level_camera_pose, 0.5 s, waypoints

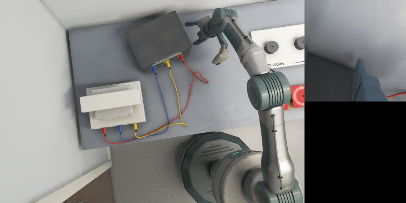R 195 1367 431, -31 95 -7, 45 8 -89, 79. Base. Camera 2311, -1 99 11, 100 1 0
R549842358469595493545508411079 B500500500

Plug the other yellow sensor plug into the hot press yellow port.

R544842356469595492546508412079
